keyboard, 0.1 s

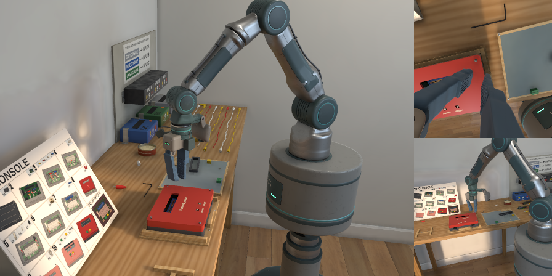R -64 575 1198, 0 100 0, 62 0 79, 22. Base. Camera 660, 1 35 94, 100 -4 0

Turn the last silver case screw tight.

> a8 r1 w2 i1 q4
